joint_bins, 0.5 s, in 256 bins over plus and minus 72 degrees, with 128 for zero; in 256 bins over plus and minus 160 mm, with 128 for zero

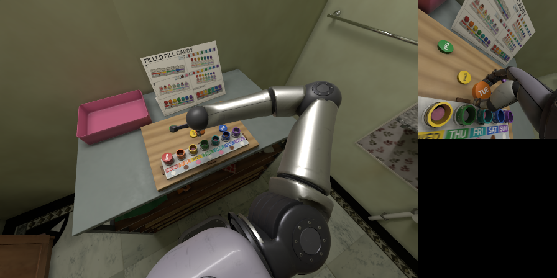R joints 118 54 58 126 60 79 -77, 473 -164 117, 0 0 -100, 88 -47 0, 37, tips 13 14 105, 20 63 105, 5 64 105, -8 34 48. Torso joints 769. Base. Head -26 55. Camera 116 -34 591, 51 -25 -82, -44 -90 0

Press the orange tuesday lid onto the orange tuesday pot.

128 124 130 135 127 115 112 70 128 129 127 128 127 128 128 127 127 128 129 127 128 128 128 128 128 128
